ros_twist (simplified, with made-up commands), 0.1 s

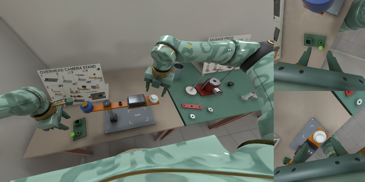R 363 -155 265, 0 0 -100, -57 -82 0, 68. L 324 301 173, 1 0 -100, -99 -11 -1, 48. Base. Camera 108 -14 627, 60 -11 -79, -19 -98 0

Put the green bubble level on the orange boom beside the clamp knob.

right_twist: {linear: {x: 0.000, y: 0.000, z: 0.000}, angular: {x: 0.00, y: 0.00, z: 0.00}}
right_gripper: {position: 0.068}
left_twist: {linear: {x: -0.044, y: 0.080, z: -0.200}, angular: {x: -0.02, y: 0.04, z: 0.00}}
left_gripper: {position: 0.048}
cmd_vel: {linear: {x: 0.000, y: 0.000}, angular: {z: 0.00}}
